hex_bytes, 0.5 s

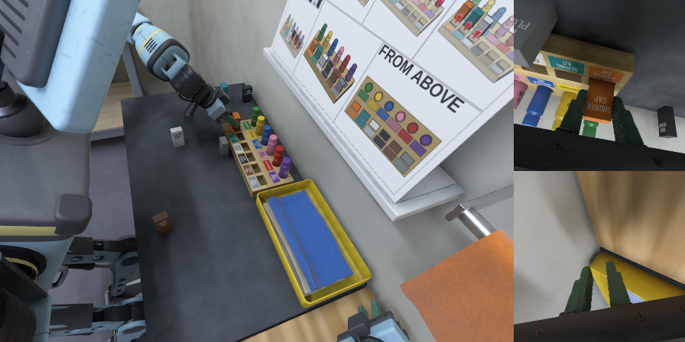R 281 574 128, 41 61 68, -66 71 -24, 20. L -27 574 696, 60 77 22, -36 2 93, 33. Base. Camera 1440, 7 77 64, 100 -9 0

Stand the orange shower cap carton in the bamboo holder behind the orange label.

800800800800800800D26834803840800800800BAA800800800
